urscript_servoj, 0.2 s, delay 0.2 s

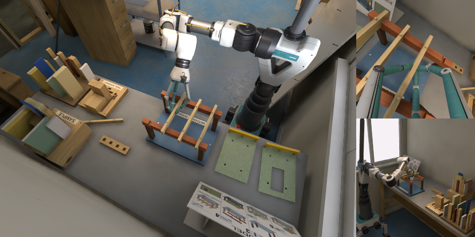R joints 98 87 -69 122 -95 76 -61, 536 -337 212, 59 9 -81, 13 -99 -1, 6, tips 0 -15 199, 3 5 198, -5 5 197. Torso joints 250. Base. Camera 918 -46 927, -43 -30 -85, -51 86 -5
servoj([1.7084, 1.5189, -1.1961, 2.1243, -1.6613, 1.3299, -1.0683])
rq_move(247)
set_thumb([0.000, -0.015, 0.199])
set_index([0.003, 0.005, 0.198])
set_middle([-0.005, 0.005, 0.197])
set_torso([0.250])
set_base([0.000, 0.000, 0.0000])

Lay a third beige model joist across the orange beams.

servoj([1.6903, 1.5271, -1.2071, 2.1338, -1.6756, 1.3044, -1.0637])
rq_move(245)
set_thumb([0.000, 0.004, 0.192])
set_index([-0.010, -0.013, 0.190])
set_middle([0.007, -0.007, 0.191])
set_base([0.000, 0.000, -0.0001])
